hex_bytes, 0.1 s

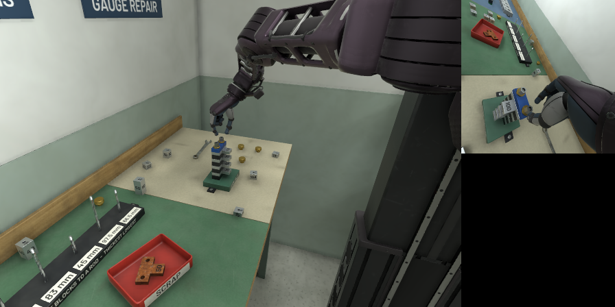R -21 327 760, 1 100 0, -94 0 -34, 11, tips 13 23 104, 13 56 105, 5 36 61, -8 34 55, -18 33 49. Base. Camera 1344, 1 47 88, 100 -2 0

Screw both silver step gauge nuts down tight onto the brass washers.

8028028397F87FA7B5D56800800800800800800800800800800800800800800800800800800
